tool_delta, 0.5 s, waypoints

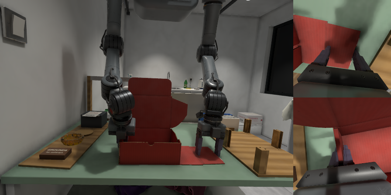R -86 267 589, -4 90 44, 100 2 6, 14. L 260 286 587, -4 100 0, 100 4 5, 71. Base. Camera 1100, 1 12 99, 100 -4 0

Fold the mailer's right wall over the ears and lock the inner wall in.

R500498506500504502496 L501488480501500500499 B500500500
